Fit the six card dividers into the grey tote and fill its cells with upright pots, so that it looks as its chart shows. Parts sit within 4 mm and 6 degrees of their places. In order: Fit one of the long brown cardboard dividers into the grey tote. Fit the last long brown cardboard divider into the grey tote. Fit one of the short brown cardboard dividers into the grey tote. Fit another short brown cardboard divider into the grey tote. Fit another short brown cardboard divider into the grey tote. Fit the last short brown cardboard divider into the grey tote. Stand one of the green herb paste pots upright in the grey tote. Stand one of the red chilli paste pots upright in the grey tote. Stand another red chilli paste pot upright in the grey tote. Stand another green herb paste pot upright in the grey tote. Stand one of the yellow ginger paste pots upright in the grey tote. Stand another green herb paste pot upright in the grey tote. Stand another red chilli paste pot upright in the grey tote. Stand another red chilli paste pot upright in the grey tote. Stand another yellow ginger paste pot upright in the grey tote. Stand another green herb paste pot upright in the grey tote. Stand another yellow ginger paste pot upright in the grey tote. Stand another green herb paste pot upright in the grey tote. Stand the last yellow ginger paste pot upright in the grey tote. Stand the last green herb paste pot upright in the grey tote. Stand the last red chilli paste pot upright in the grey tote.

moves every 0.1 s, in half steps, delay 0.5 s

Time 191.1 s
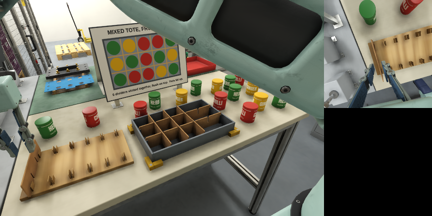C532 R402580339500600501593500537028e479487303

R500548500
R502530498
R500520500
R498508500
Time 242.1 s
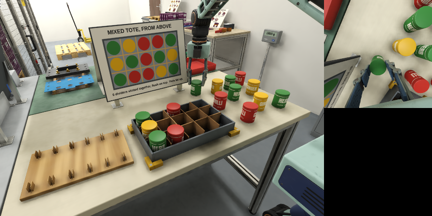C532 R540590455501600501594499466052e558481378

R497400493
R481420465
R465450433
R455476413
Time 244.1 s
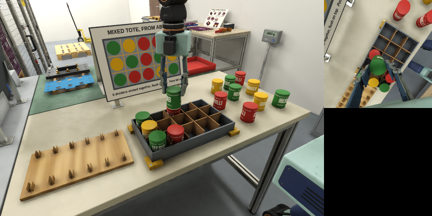C532 R506567389501600501594500465052e555449334

hold
R500522500
R500546500
R502556500
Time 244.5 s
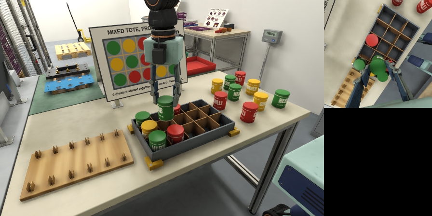C532 R499568376501600501594500465052e554448328

R502550500
R500538500
R500530500
R500524500
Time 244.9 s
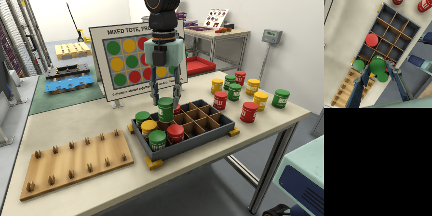C532 R499572376500600500594500466052e553449329

R500522500
R500524500
R500522500500500498516
R500514500
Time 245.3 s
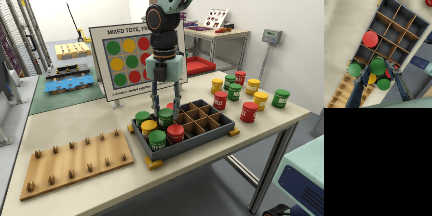C532 R500582376501600500594500465052e548452331

R500504500
hold
hold
hold
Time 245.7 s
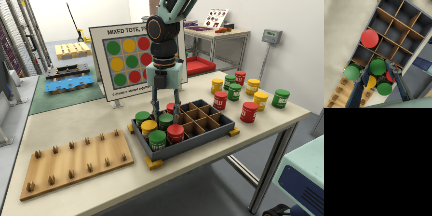C532 R500587376501600500594499466052e545455333

R500474500
R505450503
R530446521
R559462541
R576478555500502502500
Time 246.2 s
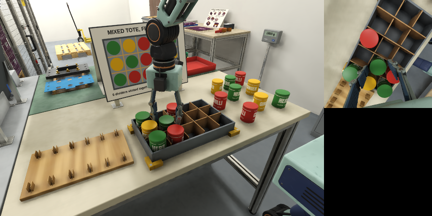C532 R500588376501600501594499466068e544456333

R581490560
R583498563500500500500
R583500563
R585502563
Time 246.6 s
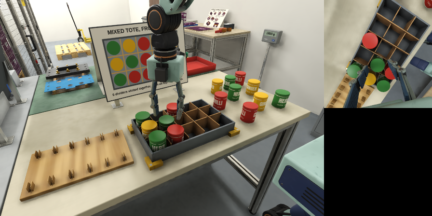C532 R502580378501600501594499466068e549452332

R583504561
R581506560
R583508563
R583508563
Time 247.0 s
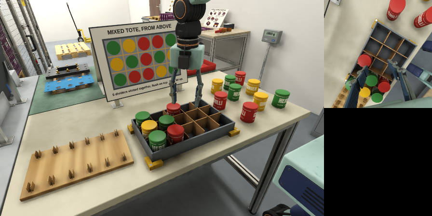C532 R519577390500600501594500465068e558449336

R583508561502500500500
R574506555e518510532
R564506546e512512529
R535504528500500500500
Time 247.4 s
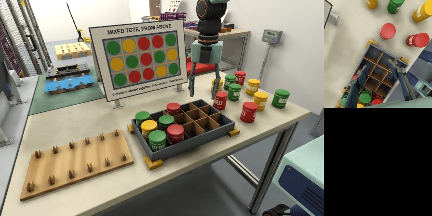C532 R538578404500600501594500465068e564449343

R512502509
hold
hold
hold
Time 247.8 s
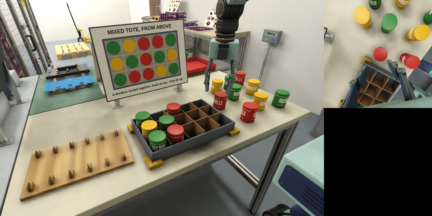C532 R556580416500600501594500465068e569451351

hold
R500524502
R499548504500500498500
R499548504
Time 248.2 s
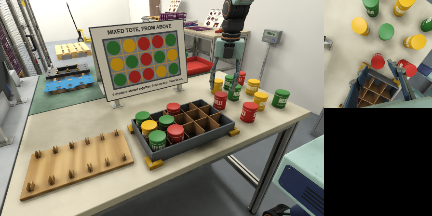C532 R560580420500600501594501465068e570452354

R500528502
R502512498
R500504500
hold
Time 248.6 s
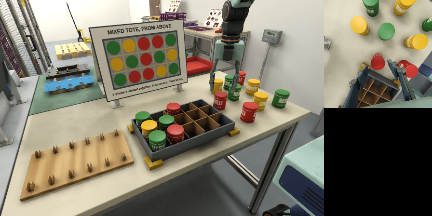C532 R560584420500600501594500465068e569453355

R500500500500500500477
hold
hold
hold
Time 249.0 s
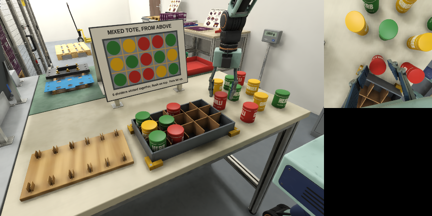C532 R561589420501600501594500465068e568456359

hold
hold
R500494500500500500492
R500468500
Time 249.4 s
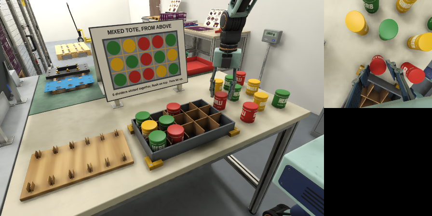C532 R560589420501600501594500465053e568456359

R500438500
R498410500
R495404495
R474418478
R449446459
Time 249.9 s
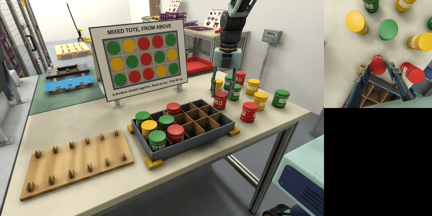C532 R560589420501600501594500465052e568456358

R432472447
R427488442
R425498437
R423502437
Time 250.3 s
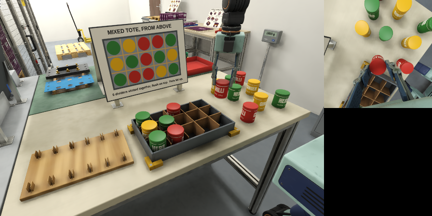C532 R560572420500600501594500465052e571449350

R425506437
R423508437
R423508439
R425508439
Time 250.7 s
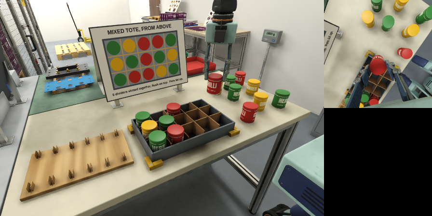C532 R546564410501600501594500465052e570445340

R432508445498500500500
R444508453
R467504473
R490500492
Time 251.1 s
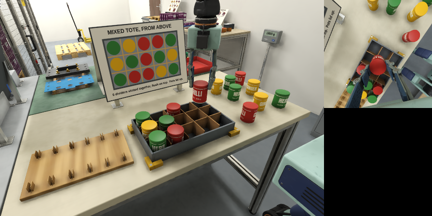C532 R530566396501600501594500465052e567444334

hold
hold
R502524500502500500500
R502550500502500502500
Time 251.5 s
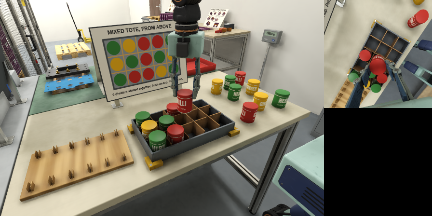C532 R515568384502600500594499465052e561445331

R502558500
R502552500
R500540498
R500530500
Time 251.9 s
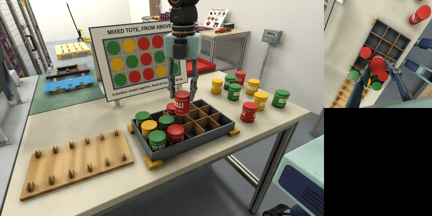C532 R513568383501600500594499465052e561445331

R500524500
R500524500
R500524500
R500522500500500500516
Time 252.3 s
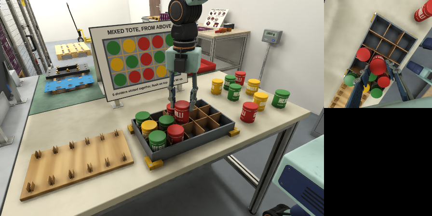C532 R514579383500600501594500465052e556448334

R500512500
hold
hold
hold
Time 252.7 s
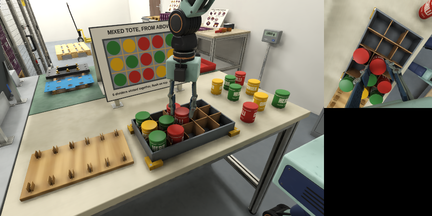C532 R514585383500600501594500465052e553451337

hold
R500474500
R506450501
R539446508
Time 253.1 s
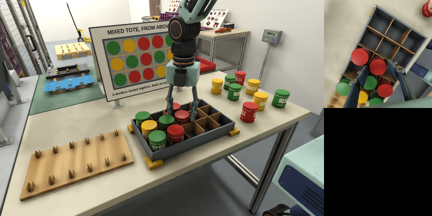C532 R514588383500600501594500465068e552452338

R577462514
R600478519
R608490521
R608498521
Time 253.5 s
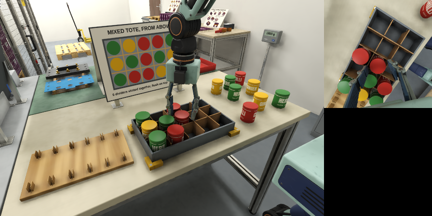C532 R514584383500600501594500465068e553451337

R608502523
R608506521
R610508521
R610508521
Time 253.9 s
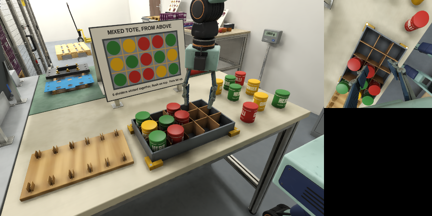C532 R531577386499600501594501465068e564445334

R606508522
R596508520
R584508518
R549506510
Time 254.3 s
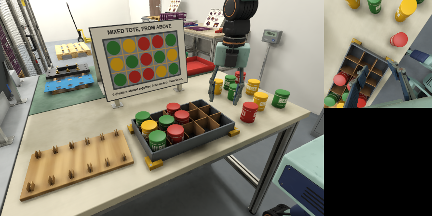C532 R555578391499600501594501465068e574442335

R518502504
hold
R498500500
hold
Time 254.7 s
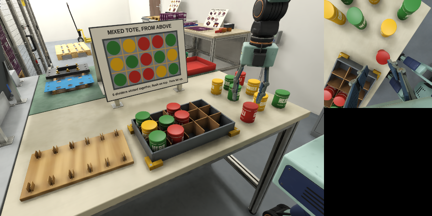C532 R577580395499600501594501465068e581442338

hold
R500526500
R500548498
R500546500
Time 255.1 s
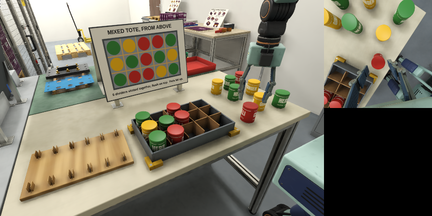C532 R581580396500600501594500465068e583442339

R502528500
R500514498
hold
R500500500
